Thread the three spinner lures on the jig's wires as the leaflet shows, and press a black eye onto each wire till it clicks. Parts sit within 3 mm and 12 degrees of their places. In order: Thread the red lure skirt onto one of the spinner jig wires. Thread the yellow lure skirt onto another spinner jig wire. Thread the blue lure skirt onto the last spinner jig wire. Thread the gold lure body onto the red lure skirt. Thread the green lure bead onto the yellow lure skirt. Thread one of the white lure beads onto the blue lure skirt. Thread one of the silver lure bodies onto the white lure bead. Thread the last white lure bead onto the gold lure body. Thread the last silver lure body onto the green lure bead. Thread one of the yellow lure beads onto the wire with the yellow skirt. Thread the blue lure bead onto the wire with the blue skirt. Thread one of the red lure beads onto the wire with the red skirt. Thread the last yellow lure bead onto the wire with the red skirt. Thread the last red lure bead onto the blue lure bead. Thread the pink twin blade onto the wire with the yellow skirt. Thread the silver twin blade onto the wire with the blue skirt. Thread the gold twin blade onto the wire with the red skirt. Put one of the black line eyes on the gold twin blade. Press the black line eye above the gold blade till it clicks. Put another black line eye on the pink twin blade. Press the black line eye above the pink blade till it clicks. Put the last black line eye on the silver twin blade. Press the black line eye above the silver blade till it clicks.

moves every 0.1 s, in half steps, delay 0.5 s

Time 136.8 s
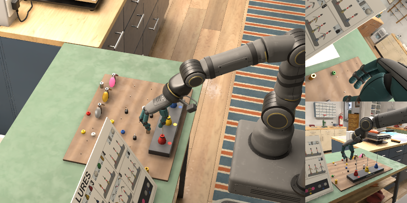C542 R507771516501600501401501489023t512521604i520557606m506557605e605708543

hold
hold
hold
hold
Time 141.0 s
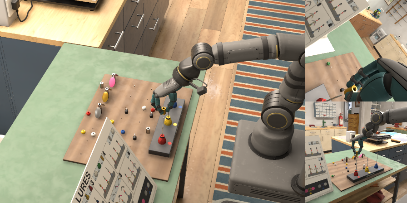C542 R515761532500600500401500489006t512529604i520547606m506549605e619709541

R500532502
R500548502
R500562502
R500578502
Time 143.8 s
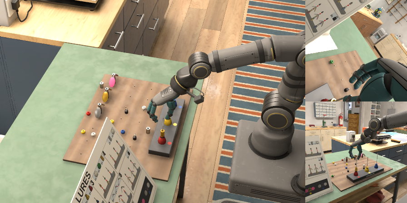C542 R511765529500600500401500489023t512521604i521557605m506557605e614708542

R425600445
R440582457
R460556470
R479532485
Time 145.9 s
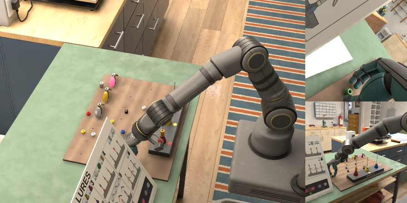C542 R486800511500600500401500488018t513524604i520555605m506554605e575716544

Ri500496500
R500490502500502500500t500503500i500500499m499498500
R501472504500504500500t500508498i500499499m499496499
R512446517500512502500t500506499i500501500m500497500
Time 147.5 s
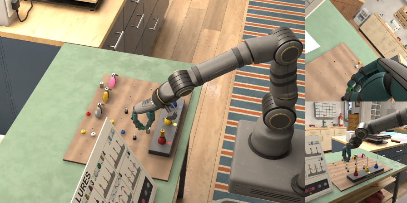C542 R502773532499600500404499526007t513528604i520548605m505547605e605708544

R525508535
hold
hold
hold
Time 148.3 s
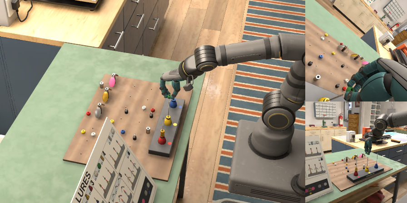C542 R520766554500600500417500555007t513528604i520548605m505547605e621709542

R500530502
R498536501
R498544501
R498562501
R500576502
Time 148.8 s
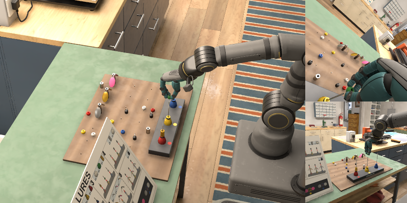C542 R520767554500600500417500555007t513528604i520548605m505547605e621709542

R500576502
R500564502t499505499m500497499
R500542502t500502500i500499500m500499500
R500526500t500499500i500501500m500501500
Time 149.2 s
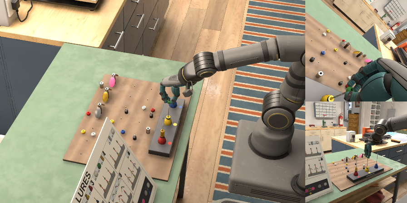C542 R520773554500600500417500555007t513528604i520548605m505547605e619709542

Rt500499500i500502500m500501500
Rt500498500i500502500m500502500
R500502502t500498500i500503500m500503500
Rt500494500i500506500m500508500
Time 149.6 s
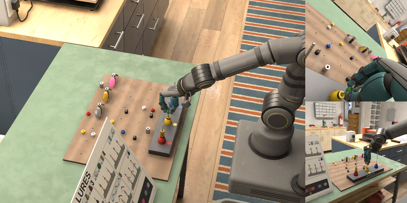C542 R520785554500600500417500555007t513528604i520548605m505547605e616708542

Rt500495500i500506500
Rt500497500i500505500
hold
R498492501
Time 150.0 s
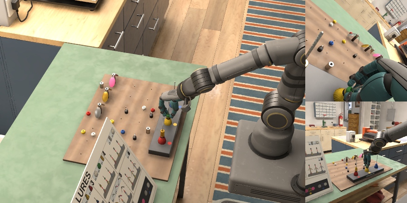C542 R520787554500600500417500555011t513526605i520550605m505549605e615708542

R500476502
R500450502500502500500
R500416502500506500500
R492396508498508500500
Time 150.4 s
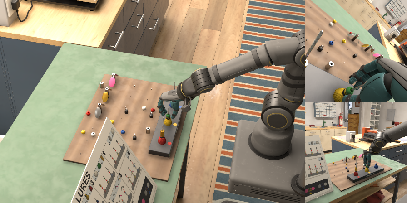C542 R520787554500600500417500555022t513522605i520556605m505556605e615708542

R481392520498510500500
R464424541498512500500
R446476561500512500500
R435530573500512500500
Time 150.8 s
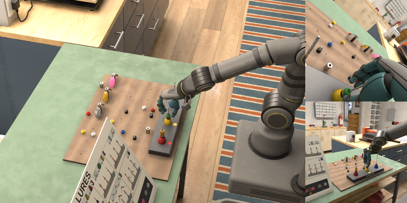C542 R520783554500600500417500556022t513522605i520557605m505557605e618708542

R432568576502512500500
R435590573500512500500
R439598568500512502500
R447590559500510502500
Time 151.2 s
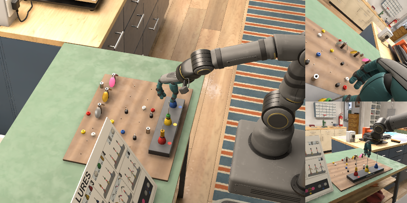C542 R517768557500600499420500560022t513522605i520557605m505557605e615708543

R458572547501508502500
R472548532
hold
R494512507
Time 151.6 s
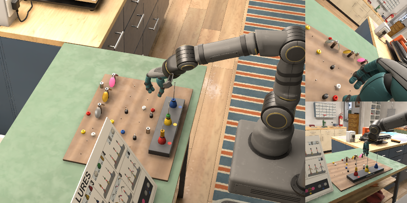C542 R506777569501600500424501565022t513522605i520557605m505557605e601708547

hold
R500502502
hold
R500502502
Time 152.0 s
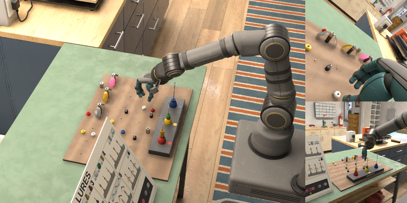C542 R500788576500600500427500569022t513522605i520557605m505557605e592710551

R500510502
R500524500
R500538500
R500550500
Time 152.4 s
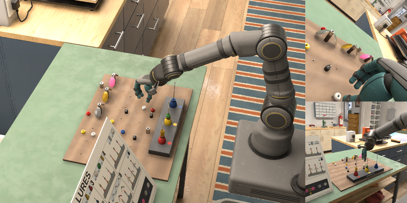C542 R500789577500600500427500569022t513522605i520557605m505557605e591710551

R500550500
R500544500t500504500i500497500m500497500
R500528500t500506500i500495500m500495500
R500518502m500495500
R500508502t500505500i500495500m500495500
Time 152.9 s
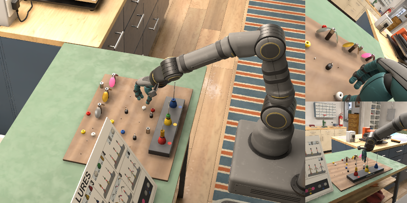C542 R500793577500600500427500569022t513522605i520557605m505557605e589710552

Rt500505500i500495500m500495500
Rt500505500i500495500m500495500
Rt499500500i500495500m500499500
Rt500504498i499499499m500498498
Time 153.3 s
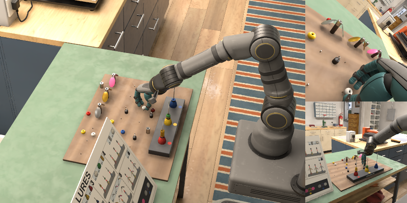C542 R500800576500600500427500569016t513525605i520554605m505553605e587711552

Rt500509497i499497499m500497498
R500494500t501509497i499499499
R500478500t500506498m500498499
R508454500500502500500m500497499
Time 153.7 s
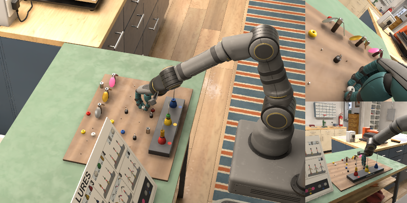C542 R500800577500600500427500569008t513529605i520549606m505549606e586712552

R522426501500504500500i500497499
R541404500498506500500
R556392499498506500500
R564388499498506500500t500506499i499497499
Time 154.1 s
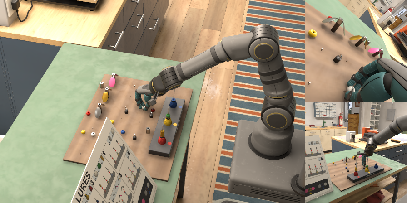C542 R500800577500600500427500569007t513530604i520550606m505549605e587711552

R568386498500508500500t500507498
R572392499500508498500i499496499m500496498
R579400498500508498500t501507498
R577422498499506498500
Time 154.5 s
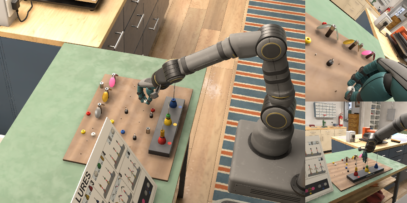C542 R503789577499600500429500570007t513530604i520549605m505549605e597709549

R568450498
R549474499
hold
hold
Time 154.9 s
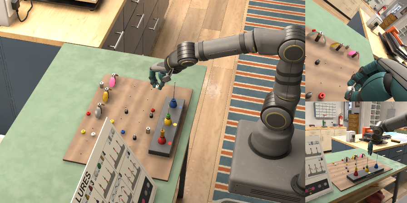C542 R514771576499600500432499573007t513530604i520549605m505549605e612708544

R504500501500502498500
hold
R500500502
hold
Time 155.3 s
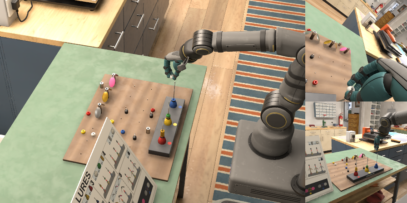C542 R525763576499600500433500574007t514530604i520549606m505549605e621709541

hold
R500508502
R500518500
R500526500
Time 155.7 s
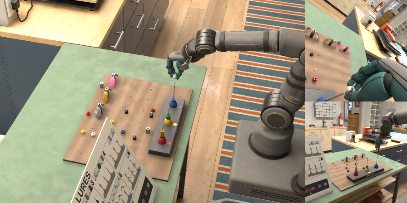C542 R526763576500600500434500575007t514530604i520549606m505549605e621709541

R500528500
R500528500
R500532502
R500544502
R498560501
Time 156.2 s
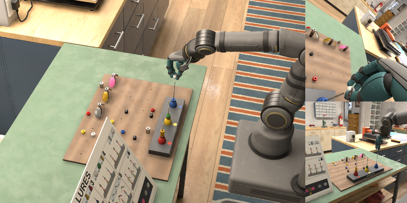C542 R526764576500600500434500575007t514530604i520549606m505549605e621709541

R500574502
R500580500
R500570500
R500554500t500505499i499497499m500498500
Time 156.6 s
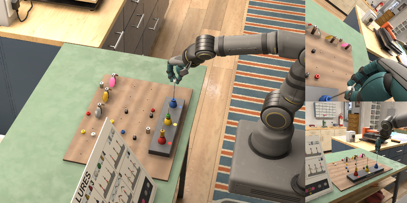C542 R526769576500600500434500575007t514530604i520549606m505549605e620709541

R500536502t500502500i500499500m500499500
R500522502t500499500i500501500m500501500
R500512502t500499500i500502500
Rt500498500i500502500m500502500
